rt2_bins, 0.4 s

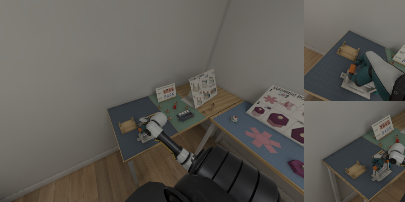R 437 -291 101, 8 28 -96, 98 -22 2, 11, tips 18 29 123, 15 65 124, 6 45 63, -10 43 56, -22 41 51. Base. Head -41 39. Camera 57 -59 731, 58 -50 -64, -65 -76 0

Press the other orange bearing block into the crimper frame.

0 127 127 128 170 117 128 255 128 128 128 128 128 127 128 128 128 128 128 128 128 128 128 128 128 128 128 128
